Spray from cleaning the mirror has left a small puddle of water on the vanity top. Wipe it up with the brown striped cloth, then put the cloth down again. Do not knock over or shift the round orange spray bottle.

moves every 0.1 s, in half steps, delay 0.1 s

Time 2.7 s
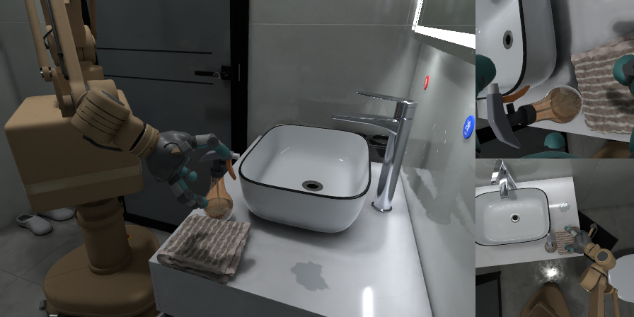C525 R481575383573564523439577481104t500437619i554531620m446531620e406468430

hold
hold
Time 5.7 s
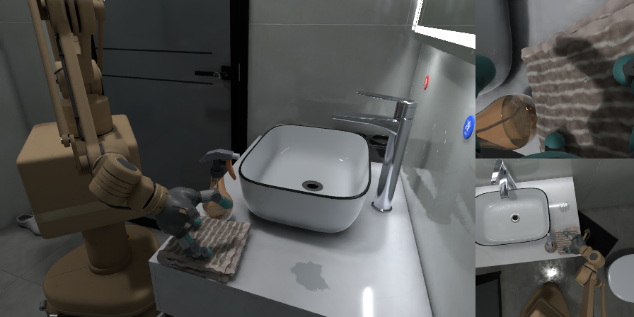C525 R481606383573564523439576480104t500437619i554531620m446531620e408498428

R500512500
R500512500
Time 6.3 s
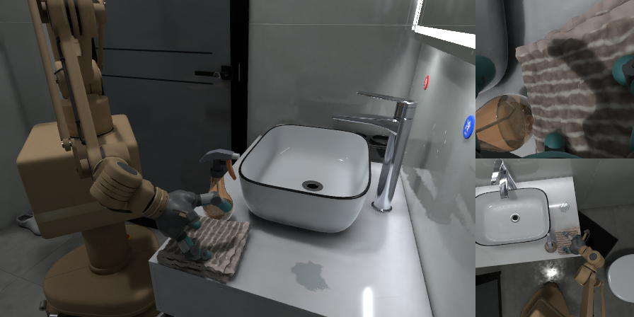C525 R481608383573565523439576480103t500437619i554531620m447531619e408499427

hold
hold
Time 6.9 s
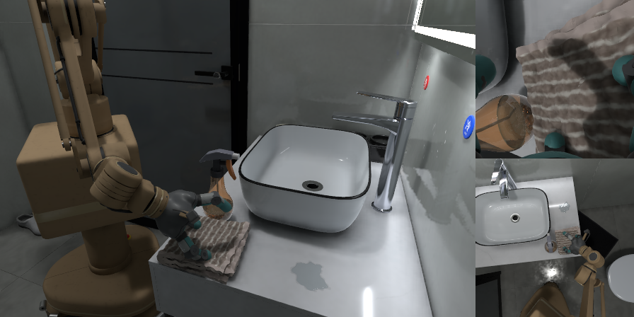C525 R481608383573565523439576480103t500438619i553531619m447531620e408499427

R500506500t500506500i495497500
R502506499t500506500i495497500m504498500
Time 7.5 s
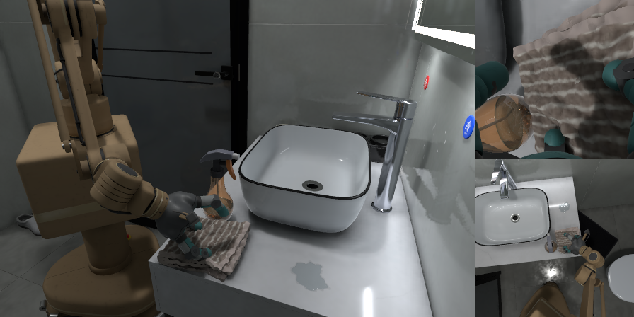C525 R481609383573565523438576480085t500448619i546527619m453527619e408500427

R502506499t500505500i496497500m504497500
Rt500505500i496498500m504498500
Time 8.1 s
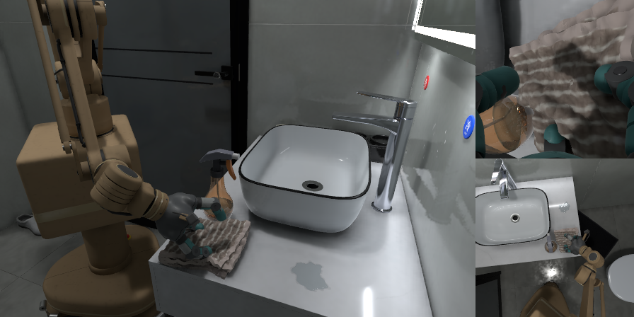C525 R481609383573565523438576480070t500457619i540523619m460523619e408501427

R503506501t500504500i496498500m504498500
Rt500504500i496498500m504498500
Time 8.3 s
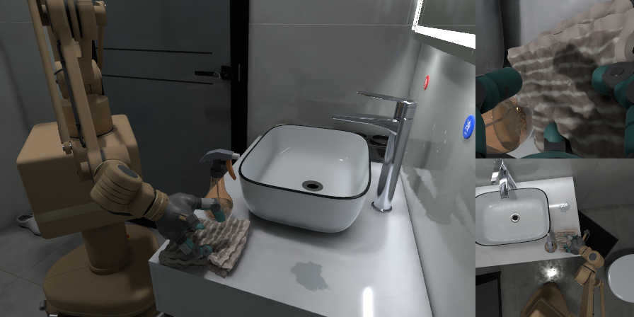C525 R481610383573565523438576480065t500459619i538522619m462522619e408501427

R503506501t500504500i496498500m504498500
Rt500504500i496498500
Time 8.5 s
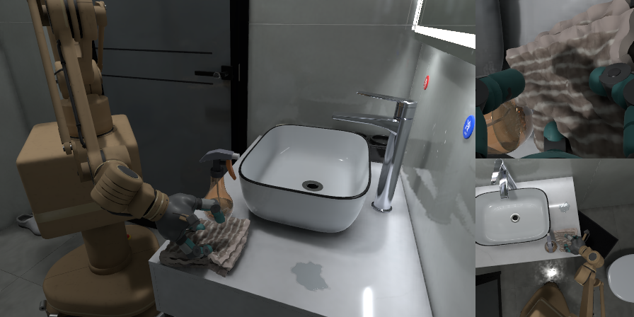C525 R481610383573565523438576480062t500461619i537521619m463521619e408501426

R502506499t500504500i496498500m503498500
Rt500504500m503498500
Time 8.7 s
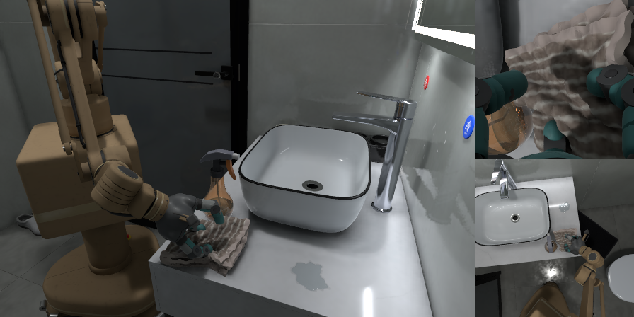C525 R481610383573565523438576480056t500464619i535520619m465520619e409501426

R501506502t500504500i496498500m503498500
R501506502t500504500m503498500
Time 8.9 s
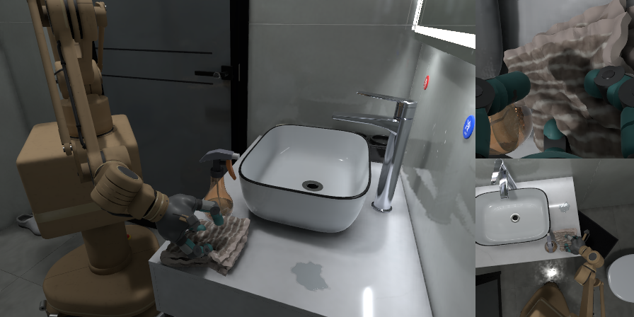C525 R481610382573565523438576480052t500467619i533519619m467519619e409501426

R503508501t500504500i497498500m503498500
Rt500504500i496498500m503498500
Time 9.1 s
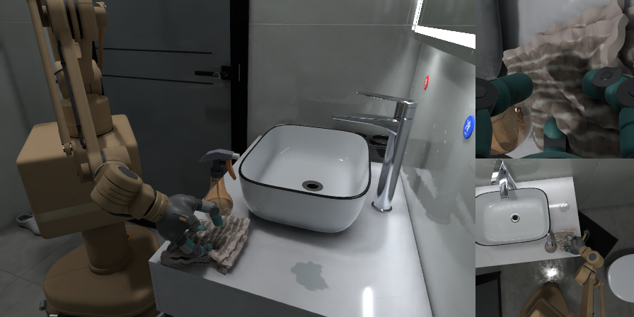C525 R481610383573565523438576480049t500469619i532518619m468518619e409501426

Rt500504500m503498500
Rt500504500i497498500m503498500
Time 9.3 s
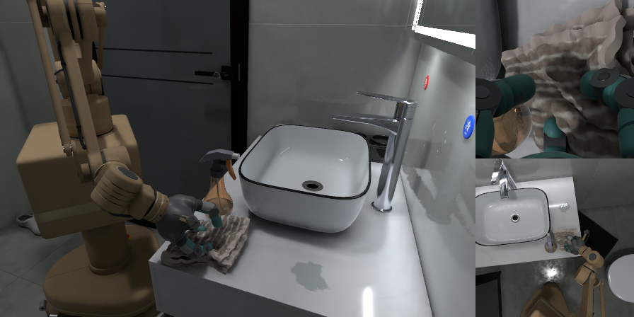C525 R481610383573565523438576480045t500471619i530517619m470517619e409501426

R503506501t500505500i496498500m503498500
R503508501t500505500m503498500
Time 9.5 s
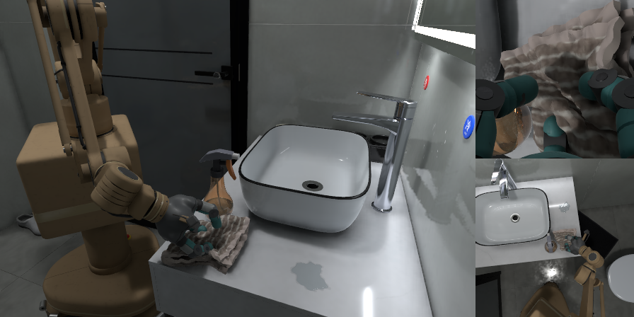C525 R481611383573565523438576480041t500474619i529517619m471517619e409501426

Rt500505500i496498500m503498500
Rt500505500i496498500m504498500
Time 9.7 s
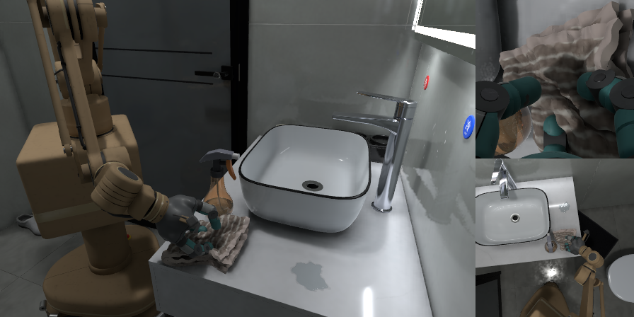C525 R481611383573565523438576480037t500477620i528516620m472516619e409502426

Rt500505500i496497500m504498500
R503508501t500505500i495497500m504498500
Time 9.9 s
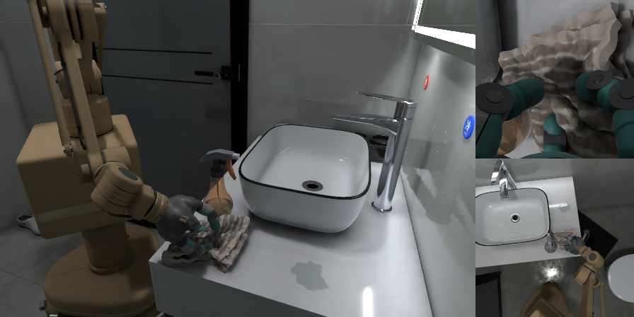C525 R481611383573565523438576480034t500479620i527515620m473516620e409502426

Rt500505500i494497499m505497500
R503508501t500505500i496497499
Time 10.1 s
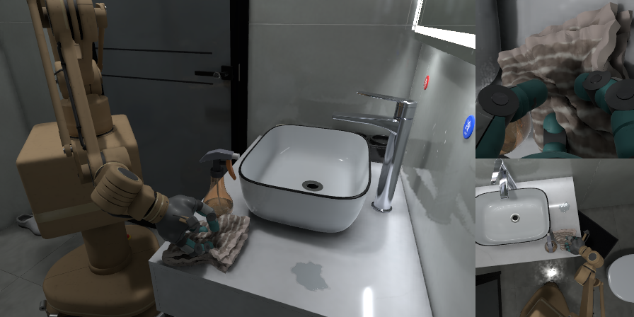C525 R481611383573565523438576480031t500482620i526515621m474515620e409502426

Rt500505500i499499499m506497499
Rt500505500m502499499
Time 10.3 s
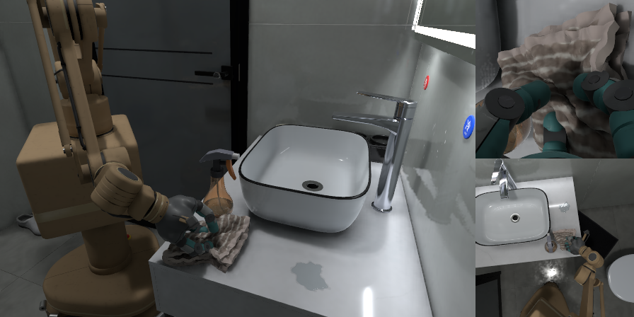C525 R481611383573565523438576480028t500485620i525514621m475514621e409502426

Rt500505499
Rt500505498
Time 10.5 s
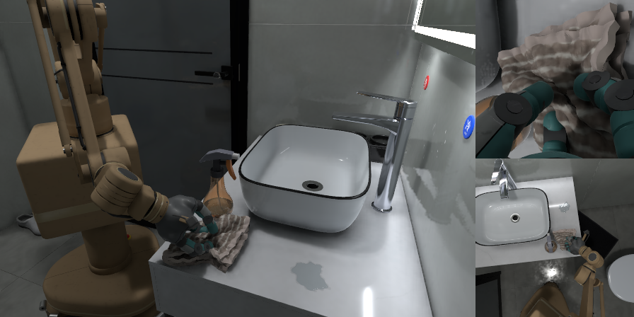C525 R481611383573565523439576480026t500488620i526515620m475514621e409502426

Rt500505498
hold
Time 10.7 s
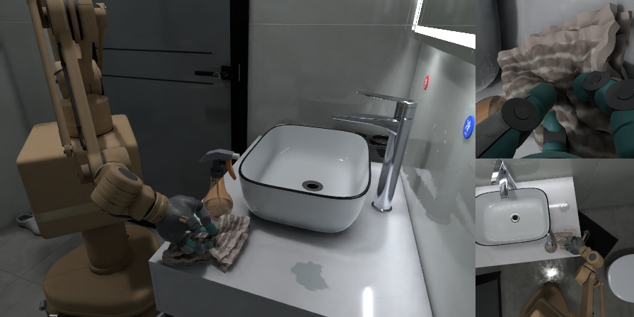C525 R481611383573565523439576480024t500491619i526515620m475514620e409502426

Rt500503498
Rt500501500i497499499m503498499
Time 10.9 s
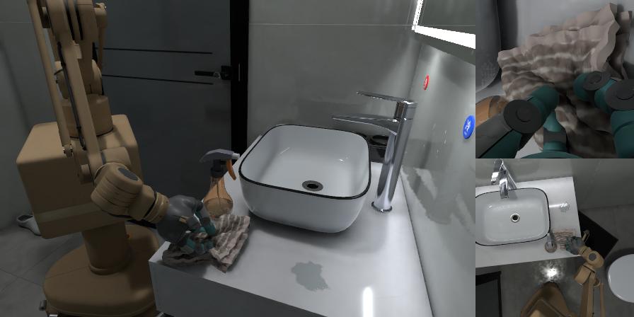C525 R481611383573565523439576480023t500493618i526515620m475514620e409502426

Rt500507495i488493493m513493493
R516508496t500514489i479488485m521488484
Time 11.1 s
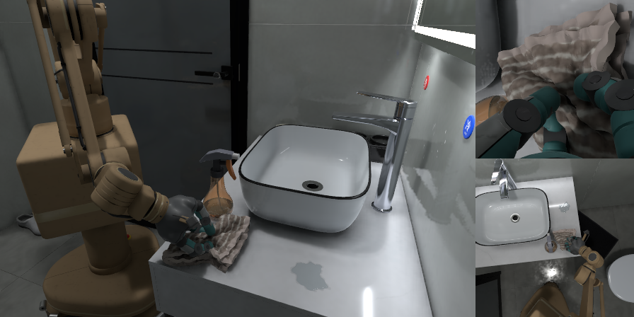C525 R481611383573565523439576480022t500494617i525515620m475514620e409502426

R537506488t500517485i475486479m525486478
R566504480501506497500t500514487i477487481m523486480
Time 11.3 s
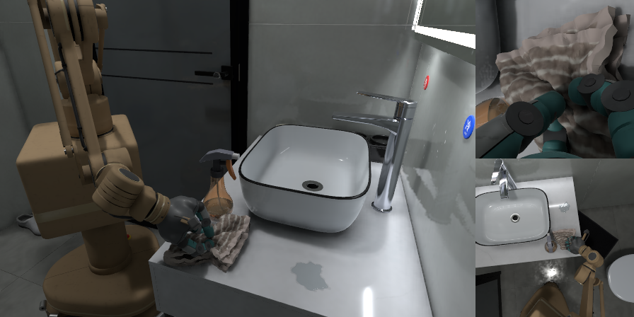C525 R482611382573565523438576480011t500499613i520512618m479512618e409502426

R592504474502516495500
R611504475502520495500
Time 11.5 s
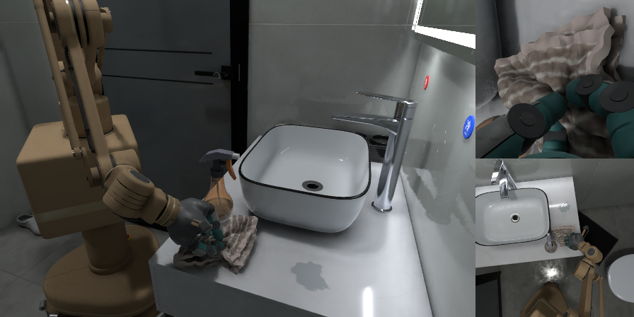C525 R489611380574564521438577482009t500500613i519511618m480512618e411504426

R615502480500522496500m523487480
R614502482500522496500t500512488i479488481
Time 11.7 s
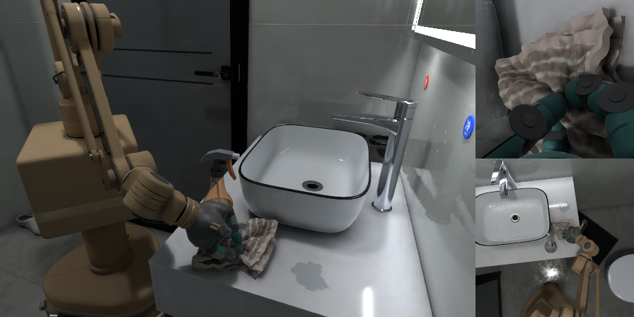C525 R501611377576563516438578487009t500500613i519511618m480511618e416507427

R608502483500520496500
R594502482500518496500
